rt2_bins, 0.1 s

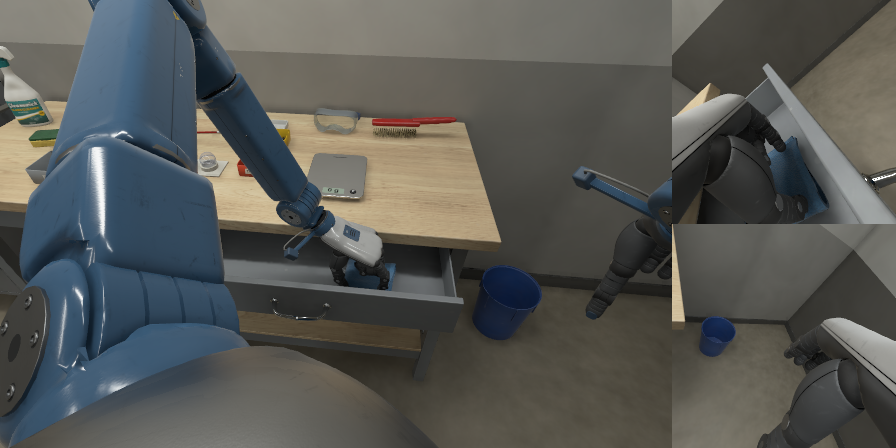R 699 83 1038, 0 0 -100, 100 0 0, 136, tips 21 -16 175, 30 148 177, 6 149 178, -18 150 173, -40 147 146. L 519 488 772, 11 -7 -99, -64 76 -12, 47, tips 21 -20 177, 21 -114 178, 9 -62 106, -14 -57 94, -30 -56 85. Camera 109 70 1497, 46 59 -67, 79 -62 0

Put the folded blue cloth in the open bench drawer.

0 128 128 128 128 128 128 0 128 128 128 128 128 128 128 128 128 128 128 128 128 128 128 129 127 126 135 133 128 167 128 128 128 128 128 128 128 128 128 128 128 128 128 128 128
